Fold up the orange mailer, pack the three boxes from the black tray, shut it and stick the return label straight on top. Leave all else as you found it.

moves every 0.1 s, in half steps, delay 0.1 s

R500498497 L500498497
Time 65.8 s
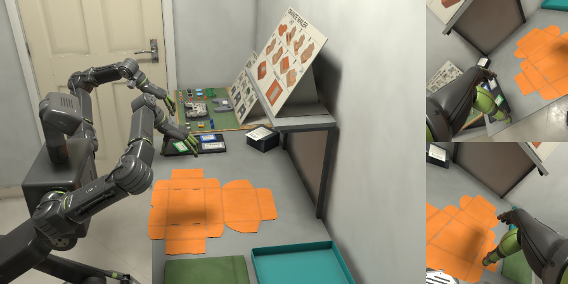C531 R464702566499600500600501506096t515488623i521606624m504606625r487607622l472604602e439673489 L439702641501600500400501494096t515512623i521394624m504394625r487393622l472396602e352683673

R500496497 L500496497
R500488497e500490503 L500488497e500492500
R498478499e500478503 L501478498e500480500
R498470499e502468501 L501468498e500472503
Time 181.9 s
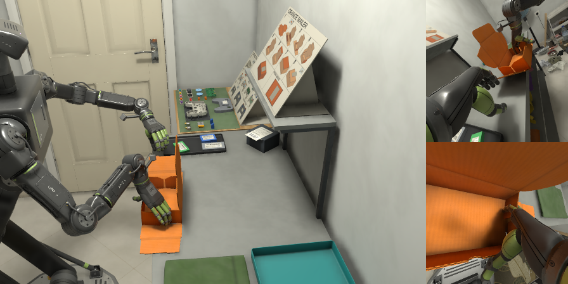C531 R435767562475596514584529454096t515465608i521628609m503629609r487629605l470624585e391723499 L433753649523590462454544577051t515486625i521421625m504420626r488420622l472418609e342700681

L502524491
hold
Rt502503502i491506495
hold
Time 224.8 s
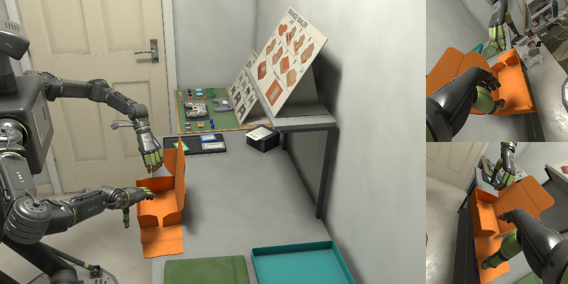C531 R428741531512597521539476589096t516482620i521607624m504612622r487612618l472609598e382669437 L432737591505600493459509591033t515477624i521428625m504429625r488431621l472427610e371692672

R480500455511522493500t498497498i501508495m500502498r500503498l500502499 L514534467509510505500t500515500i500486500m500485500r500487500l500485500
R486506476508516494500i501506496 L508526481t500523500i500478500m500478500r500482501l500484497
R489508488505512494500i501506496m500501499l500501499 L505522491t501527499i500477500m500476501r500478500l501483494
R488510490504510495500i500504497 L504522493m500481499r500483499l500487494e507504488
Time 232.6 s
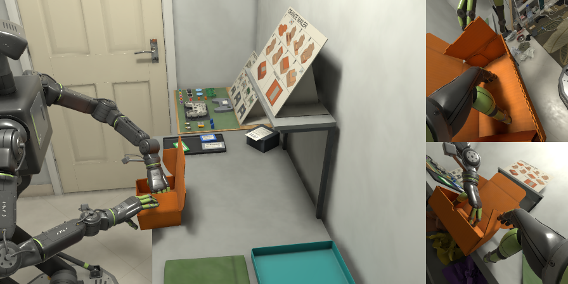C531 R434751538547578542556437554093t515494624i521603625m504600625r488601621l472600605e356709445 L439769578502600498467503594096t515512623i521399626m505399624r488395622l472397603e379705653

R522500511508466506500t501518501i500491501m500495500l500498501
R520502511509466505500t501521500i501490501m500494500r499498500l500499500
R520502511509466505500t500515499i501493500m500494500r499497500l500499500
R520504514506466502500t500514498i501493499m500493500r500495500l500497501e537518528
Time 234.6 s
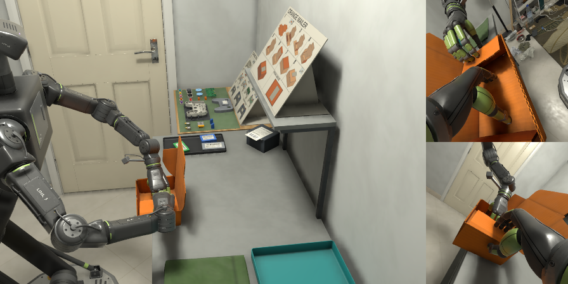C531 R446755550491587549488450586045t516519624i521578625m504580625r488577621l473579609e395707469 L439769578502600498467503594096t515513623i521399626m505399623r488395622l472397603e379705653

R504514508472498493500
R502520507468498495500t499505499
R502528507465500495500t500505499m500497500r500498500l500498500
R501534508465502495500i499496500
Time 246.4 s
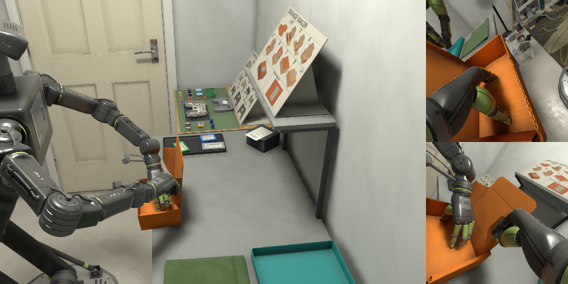C531 R455736553527586543546450573000t513548623i521553626m504551625r488551621l473553609e400677452 L439770578502600498466503594096t516513623i521399626m505399623r488395622l472397603e379705653

R521502528512528489500t505527485i497481491
R520502527514526486500
R487500513510514488500
R447498495505500494500
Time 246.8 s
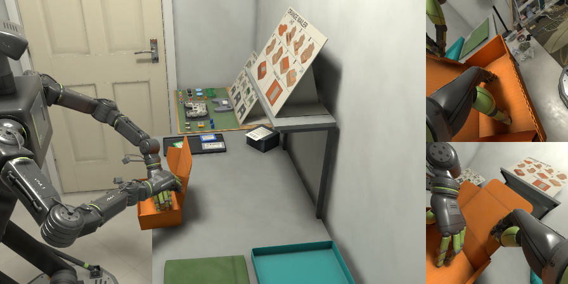C531 R459736558542580543556440557000t514549622i522551626m504551624r488551621l473553609e397690456 L439770578502600498466503594096t516513623i521399626m505399623r488395622l472397603e379705653

R434492477500492500500
R440488463496486505500
R456484453491482508500
R471484447485478511500
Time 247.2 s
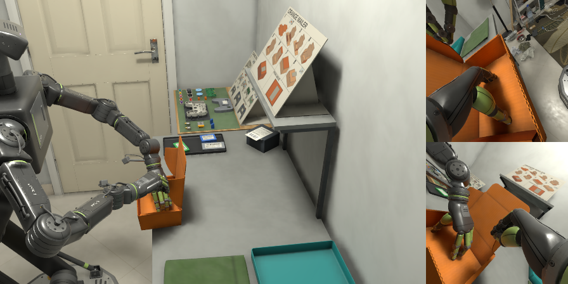C531 R446735553541579545553439559000t514549622i522551626m504552625r488551621l473553609e389690448 L439770578502600498466503594096t516513623i521399626m505399623r488395622l472397603e379705653

R485486452483476514500
R493486455483476514500
R497486459485476511500
R499488463487478510500
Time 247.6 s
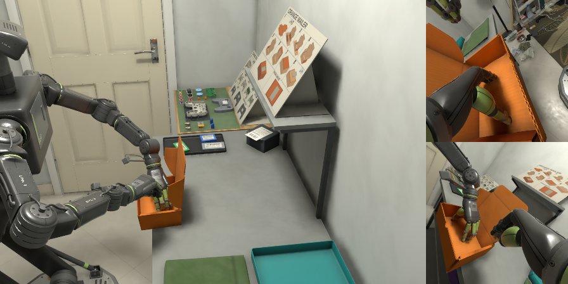C531 R440732542526587541546451574000t513549622i522551626m504552625r488551621l473553609e388672441 L439770578502600498466503594096t515513623i521399626m505399623r487395622l472397603e379705653

R500490472488484508500
R501494486
R503500497497498503500
hold
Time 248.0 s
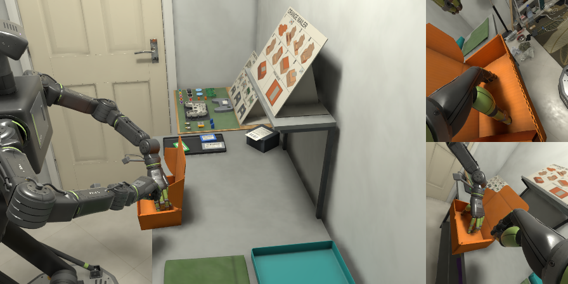C531 R439729536518591537539459582000t513549622i522551626m504552625r488551621l473553609e389659441 L439770578502600498466503594096t516513623i521399626m505399623r487395622l472397603e379705653

hold
hold
hold
R503500505
hold
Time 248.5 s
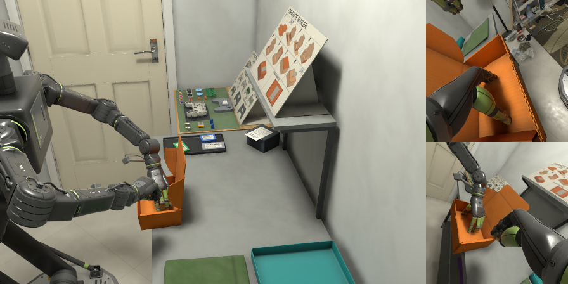C531 R439730536517591537539459583000t513549622i522551626m504552625r488551621l473553609e390658441 L439770578502600498466503594096t515513623i521399626m505399623r488395622l472397603e379705653

hold
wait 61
L491530511
L492516509
L495506509
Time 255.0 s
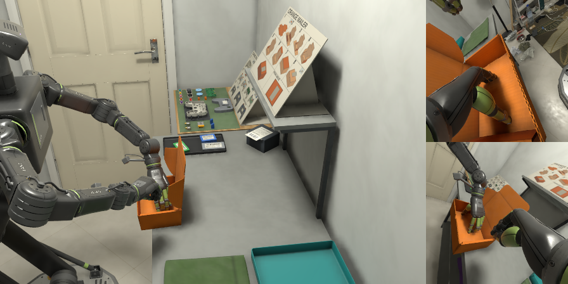C531 R440730536517591537539459583000t513549622i522551626m504552625r488551621l473553609e390659441 L439769579502600498466502594096t515512623i521398626m504398624r488395622l472397603e379705653

L508504509
R499498502 L524506509
L541506513
L553506515
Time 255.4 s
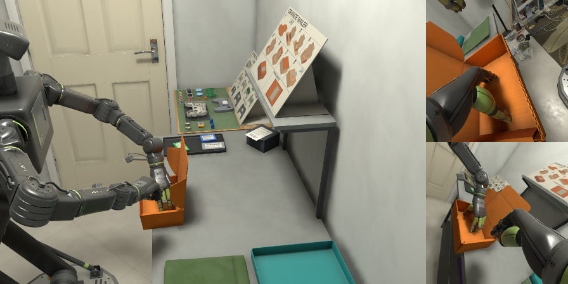C531 R440730536517591537539460583000t513549622i522551626m504552625r488551621l473553609e390658441 L442769580501600499467502594096t516510624i521399626m505396624r488395622l472397603e380705652

L560506515
L560506515
L560506515
L560506515
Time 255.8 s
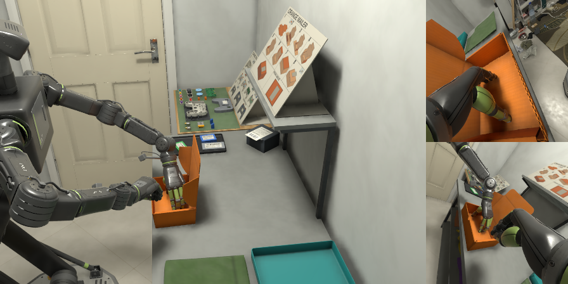C531 R440730536517591537539460583000t513549622i522551626m504552625r488551621l473553609e390658441 L455769582500600498467501594096t516510624i521399626m505395624r488395622l472397603e386704644

L558506514
L554504516
L538504513
L524504509
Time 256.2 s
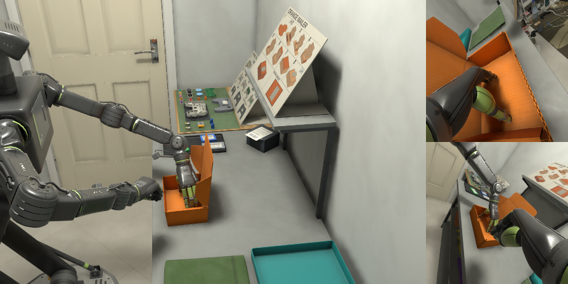C531 R440730536517591537539460583000t513549622i522551626m504552625r488551621l473553609e390658441 L467769584500600498467501594096t516510624i521399626m505395624r488395622l472397603e393700631

hold
L501504506
hold
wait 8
R499494476501510498500 L495486503
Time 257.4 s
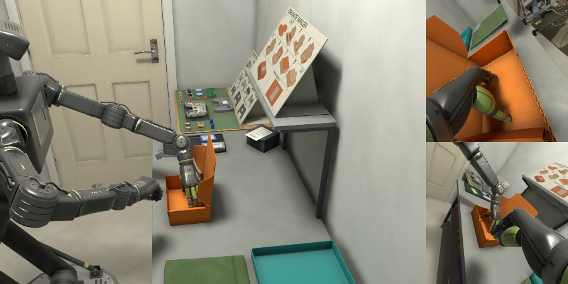C531 R440730536517591537539459583000t513549622i522551626m504552625r488551621l473553609e390658441 L470769584500600499467501594096t516510624i521399626m505395624r488395622l472397603e396698626

R498490449503520497500t504519490i498486493m500495497r500501500l500502500 L487462503t499497501i500501500m499505501r500503500l500502501
R496488439504524495500t502495499i500505500m500508500r500511501l498511500 L474430494t499492502i500503501m500505501
R493486442504522495500t501489502i498505500m500505501r500506500l500505500 L461410491503498500500t500490502i500506500m500506500r500504500l500503502
R494486441504522495500t501476503i498516501m500516501r500511500l499514500 L450408501503494500500t500498501i500495499m500501500e482472581
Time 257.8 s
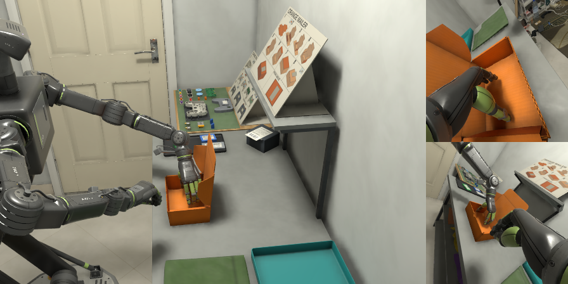C531 R441729527523590536548457577000t514550621i524550625m503554624r487554622l472556609e380660435 L467762584500600500467500594091t515507625i521402627m504399625r488398622l472398604e394697635

R497488443504522495500t501486503i500508500m500504501r500503500l501504500 L445420517502490501500t500492501i500499500m500502500
R499492450503520497500t501482501i499516500m500513500r500514500l500513500 L450444536499484502500t500505499i500497499m500499500
R500492456501518498500t500479500i499520500m501514500r500518500l499517500 L455466548499478502500t500504499
R499490460503516497500t500495500i499504500m500504500r500505500l500504499 L458478551499476502500i500497499
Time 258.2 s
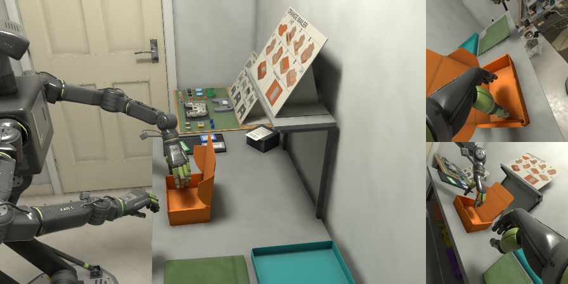C531 R441726514531589534558454567019t515530624i522565626m504564626r487564622l472567610e366662430 L457745587501600502459499591083t515500626i521402627m504401625r488400622l472401605e388692654

R499490460503516497500t500490500i500508500m500510500r500510500l501509499e468490492 L462482552499476502500i500494498e460492558
R496494461503516497500t500486500i500514500m500516500r500514500l501512499e478480495 L465484552499476502500e459484549
R500490456504518495500t500496500i500504500m500505500r500505500l500505500e477478497 L474482551500476500500
R498496446504522495500t500489499i500510499m500510499r500510499l500506500e467484496 L474498557502472501500
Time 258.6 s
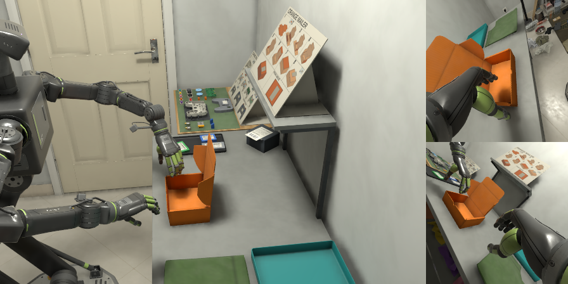C531 R441724506537588531565452559051t515514625i521580626m504580626r487580622l473582610e359660428 L449740599501600501443500582089t515506625i521402627m504401625r488400622l472401605e378690667

R497488443504522495500t500494499i500505499e463480495 L480496562500468500500
R497488443505522497500t500482500i500518500m500519500r500516499l500513496 L486498561500466500500
R498490446503522497500t500485500i500514500m500517500r500517500l500512495 L490500562500464500500
R499492470501512498500t500488499 L493502559500466500500
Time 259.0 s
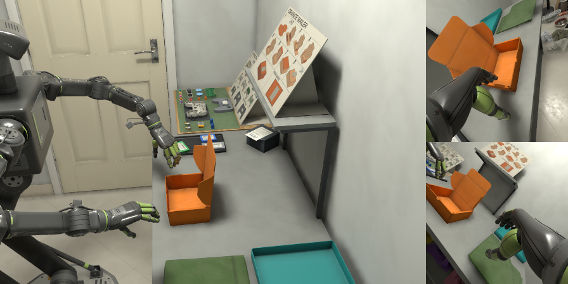C531 R441723493544585528572448546075t515502625i521593626m504592625r487592621l472590609e351656427 L445740612500600501425499566089t515506625i520402627m504401625r488400622l472401605e368689676

Ri500505499l500507497 L493502559500466500500
R498500499l499506497 L493502559500464500500
L493502559500464500500
L493502559501466498500
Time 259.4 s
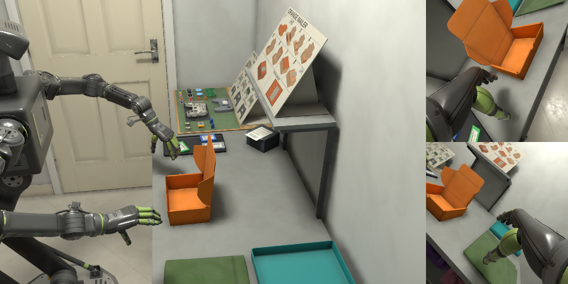C531 R441722489546585526574447541096t515490624i521604625m504604625r487605622l473600605e349655427 L443741625500600501410500543089t515506625i520402627m504401625r488400622l472401605e360688681

L492500560501466498500t500501500i501498499
L493502559500466500500t500496501i500496499m500501500
L494502560500464500500t500501500i500497499m500499500
L494502560502464501500t500497500i500495498m500501500
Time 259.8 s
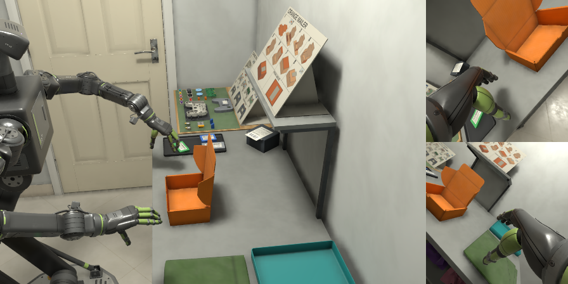C531 R441722489546585526574447541096t515490624i521604625m504604625r487605622l472603603e349655427 L442741638501600501402500517089t515506625i521403627m504401625r488400622l472401605e354687684

L493500559500466500500t500494501i501500500m500502500
L492502560501466498500t500490501i500502501
L493502559501464498500t500504499i500501500m500499500
L493502559500464500500e489490507
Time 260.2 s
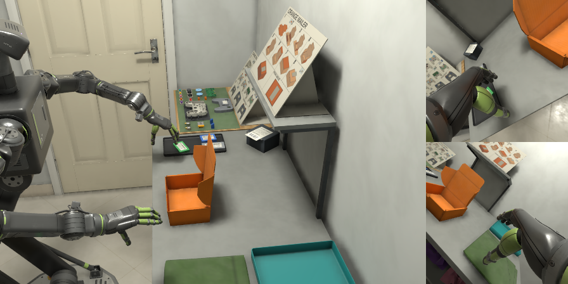C531 R441722489546585526574447541096t515490624i521604625m504604625r487605622l472603603e349655427 L441742651500600501400500490083t515499626i521400626m504402625r488400622l472401605e349686686

L494502552502470501500i500498499m500498500
L496498530502482501500i500495498
L497498510500494500500
L497498500
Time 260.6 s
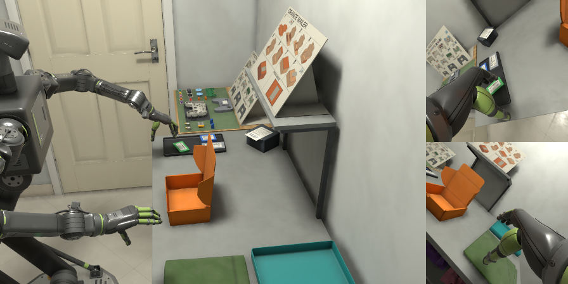C531 R441722489546585526574447541096t515490624i521604625m504604625r487605622l472603603e349655427 L440742661500600501405500469089t515506624i521403627m504400625r488400622l472401605e348685687

hold
hold
hold
R496496499 L497498500
L496498502
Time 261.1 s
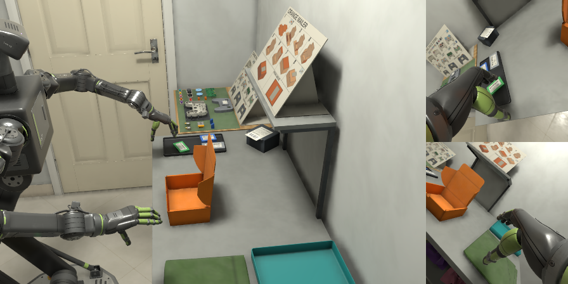C531 R441722489546585526574447541096t515490624i521604625m504604625r487605622l472603603e349655427 L440742662500600501405500468090t515506624i521402627m504400625r488400622l472401605e347685687

R496496499
hold
L497498500
hold
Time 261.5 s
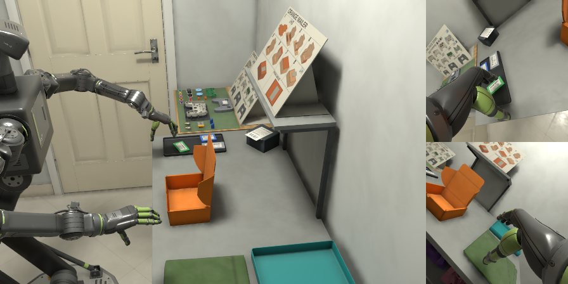C531 R441722488546585526574447541096t515490624i521604625m504604625r487605622l472603603e348655427 L440742662500600501405500469090t515506624i521402627m504400625r488400622l472401605e347685687

B501501500
B506507498
B513516495
B521526491
B529534489
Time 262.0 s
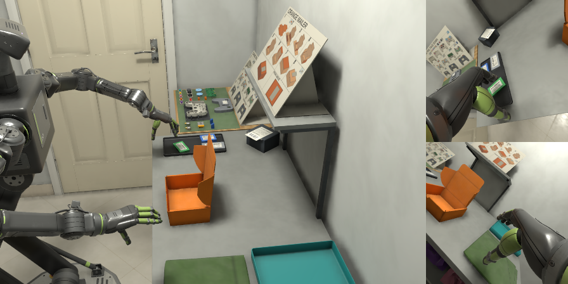C531 R442722490546585526574447541096t515490624i521604625m504604625r487605622l472603603e349655431 L442741663500600502405501469090t515506624i521402627m504400625r488400622l472401605e350685690

R504498511 B535541487
B538545486
B539547485
B539547486
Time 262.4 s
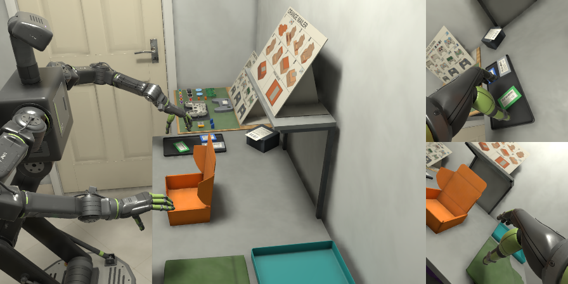C531 R451722506547585524576447538096t515490624i521604625m504604625r487605622l472603603e356655449 L458743680500600501404500473090t515506624i521402627m504400625r488400622l472401605e367685709

B537544487
B533540488
B527533489
B520524492
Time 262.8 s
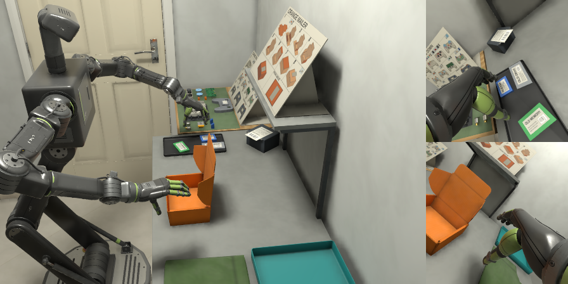C531 R463722523548585521578448535096t515490624i521604625m504604625r487605622l472603603e365655470 L477743696500600501403500477090t515506624i521402627m504400625r488400622l472401605e386685729

B513516495
hold
hold
L498498496t500501500i500497499m500498500r500498500l500498499 B500500500
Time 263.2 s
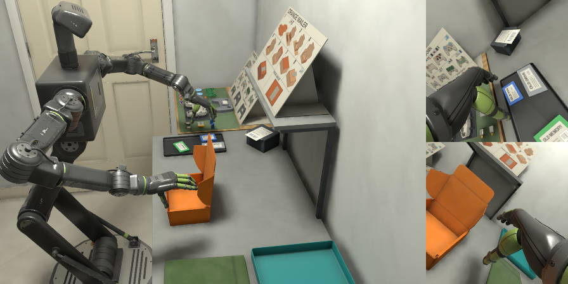C531 R467722530548585521578448534096t515490624i521604625m504604625r487605622l472603603e368655477 L484743702500600501402500479090t515506624i521402627m504400625r488400622l472401605e394684736

L511520499i500496499
L526544503499498502500t500502500i500495499m500498500r500498500l500497499
L527554504497498500500
L523552503
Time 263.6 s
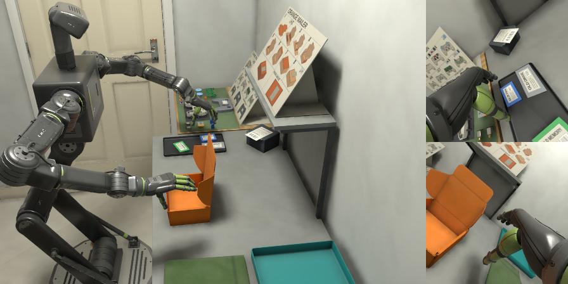C531 R466722528548585521578447533096t515490624i521604625m504604625r487605622l472603603e368655477 L486747701500600501402500478093t515508624i521400626m504399625r487398622l472399604e396687734

L513552500
L504550498
L500530500
hold
